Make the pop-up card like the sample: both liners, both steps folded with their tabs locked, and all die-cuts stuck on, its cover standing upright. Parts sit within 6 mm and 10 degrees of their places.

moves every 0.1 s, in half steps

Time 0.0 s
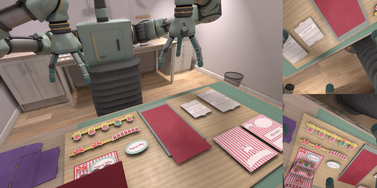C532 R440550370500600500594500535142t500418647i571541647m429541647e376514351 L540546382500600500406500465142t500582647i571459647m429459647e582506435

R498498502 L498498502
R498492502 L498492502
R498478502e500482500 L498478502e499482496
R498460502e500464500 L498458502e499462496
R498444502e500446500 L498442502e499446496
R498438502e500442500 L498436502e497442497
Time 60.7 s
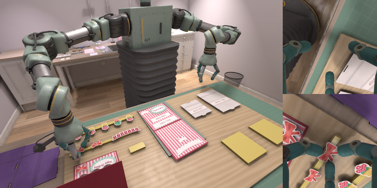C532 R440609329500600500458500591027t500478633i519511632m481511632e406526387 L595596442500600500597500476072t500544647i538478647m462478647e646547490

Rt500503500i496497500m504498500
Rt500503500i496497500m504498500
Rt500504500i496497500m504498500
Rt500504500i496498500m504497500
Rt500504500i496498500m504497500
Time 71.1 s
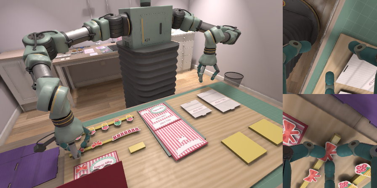C532 R440610330501600500458500591022t500484632i518510632m483509633e406526387 L595596442500600500597500476072t500544647i538478647m462478647e646547490

R500478502
R503456503
R511442512
R541444536500498500500
R572456566
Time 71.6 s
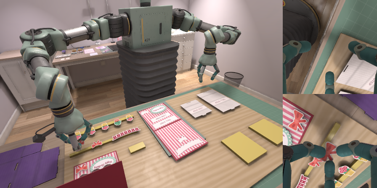C532 R444601333501600500458500591022t500484632i518510632m483509633e404523388 L595596442500600500597500476072t500544647i538478647m462478647e646547490

R598472588e502488498
R608482596500498500500e512492489
R611490600e526494478
R611494600500498500500e535502472
R611500600
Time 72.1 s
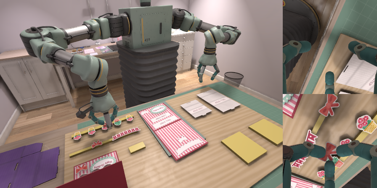C532 R468598353500600499456501590022t500484632i518510632m483509633e406522386 L596597442500600500597500476072t500544647i538478647m462478647e646547490

R611504600500498500500
R611512600
R609516598
R606518595502498500500
R599516590
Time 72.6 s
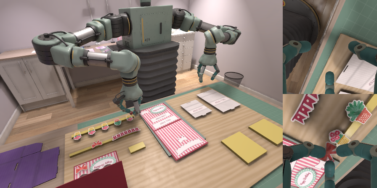C532 R492601374500600500455500589022t500484632i518510632m483509633e422526376 L596596442500600500597500476072t500544647i538478647m462478647e646547490

R581514574
R560510554
R532506532
hold
hold
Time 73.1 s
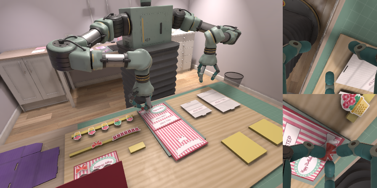C532 R503603383500600500455500589022t500484632i518510632m483509633e435531371 L596596442500600500597500476072t500544647i538478647m462478647e646547490

hold
hold
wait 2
R498498500m503500499
hold
hold
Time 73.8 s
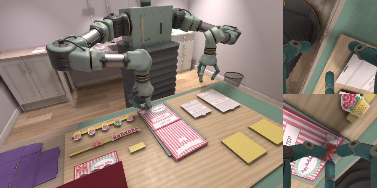C532 R502603383500600500455500589021t500484632i518510632m483510633e435531371 L596597442500600500597500476072t500544647i538478647m462478647e646547490

hold
R500514502500502500500
R500530502500504498500
R499536504
R499528504
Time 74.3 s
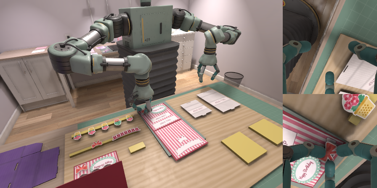C532 R502608383501600500456500590021t500484632i518510632m483510633e435534371 L596597442500600500597500476072t500544647i538478647m462478647e646547490

R498516502498502500500
hold
hold
R498498502
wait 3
R497498507i499500499m501500499
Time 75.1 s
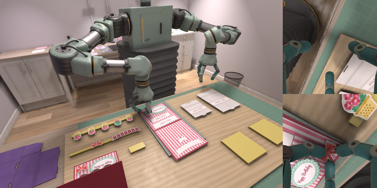C532 R502610383500600499457501590021t500484632i518510632m483510633e435535371 L596597442500600500597500476072t500544647i538478647m462478647e646547490

R496496509502500502500i499500500m501500500
R497494507512500506500t500498500i501501500m499501500e507490494
R498492502521500510500t500497500i503502500m497502500
R502490498530500514500t500495500i504502500m496502500
R502490498532500515500t500495500i502501500m497502500
